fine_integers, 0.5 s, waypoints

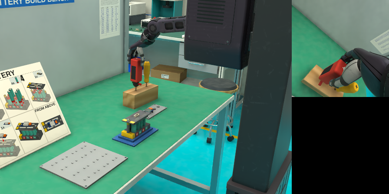R 591 -412 208, 0 -1 -100, 100 -6 0, 55, tips 13 6 106, 17 73 106, 4 75 106, -10 75 102, -23 74 92. Base. Camera -261 820 605, 51 -79 -35, -83 -55 3
59075,-41180,20830,22880,21479,-91,5498,1297,639,10554,1713,7315,10599,360,7479,10565,-1032,7522,10235,-2286,7422,9192,0,0,0

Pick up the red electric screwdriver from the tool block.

59093,-41228,17641,22868,21469,-78,4740,1290,1414,10444,1784,6856,10549,360,7189,10514,-1033,7427,10236,-2288,7592,9099,-1,13,-5
